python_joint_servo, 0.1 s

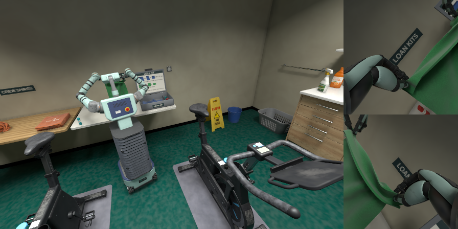R joints 85 60 -10 113 100 -123 81, 549 -215 404, 44 8 -89, 88 17 45, 0, tips 11 32 104, 18 45 105, 3 44 107. L joints 106 46 -40 91 89 -86 61, 607 11 405, 37 -26 -89, -75 48 -45, 0, tips 11 -31 105, 19 -41 105, 2 -42 106. Torso joints 162. Base. Camera -1475 214 822, 78 -43 -46, -52 -85 -8
right.servo_j([1.481, 1.053, -0.168, 1.979, 1.745, -2.153, 1.411])
right.gripper.move(0.000)
right.move_thumb(0.011, 0.032, 0.104)
right.move_index(0.018, 0.045, 0.105)
right.move_middle(0.003, 0.044, 0.107)
left.servo_j([1.843, 0.806, -0.697, 1.597, 1.551, -1.509, 1.056])
left.gripper.move(0.000)
left.move_thumb(0.011, -0.031, 0.105)
left.move_index(0.019, -0.041, 0.105)
left.move_middle(0.002, -0.042, 0.106)
torso.move(0.162)
base.move(0.000, 0.000, 0.000)

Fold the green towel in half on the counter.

right.servo_j([1.469, 1.137, -0.250, 2.084, 1.878, -2.201, 1.603])
right.move_thumb(0.018, 0.066, 0.085)
right.move_index(0.016, 0.024, 0.094)
right.move_middle(0.004, 0.028, 0.098)
left.servo_j([1.831, 0.874, -0.763, 1.730, 1.624, -1.582, 1.201])
left.move_thumb(0.018, -0.067, 0.085)
left.move_index(0.015, -0.018, 0.092)
left.move_middle(0.004, -0.030, 0.098)
